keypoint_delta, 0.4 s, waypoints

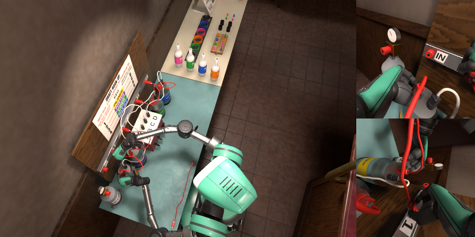R -474 1520 502, -63 71 32, -28 17 -94, 6, tips 19 30 124, 16 59 125, 7 45 63, -10 43 56, -22 42 51. L -443 1603 388, -40 67 63, 85 2 52, 6, tips 20 -32 124, 18 -60 125, 6 -45 62, -10 -43 55, -22 -42 51. Base. Camera 1857, -4 89 45, 100 4 0

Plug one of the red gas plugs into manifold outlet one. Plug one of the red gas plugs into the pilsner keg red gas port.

R500500499501499506499501498t501497500i501503500m500500500r500499500l500500500 L497498501506504500498504496t500504500i499497500m500500500r500500500l500500500 B500500500
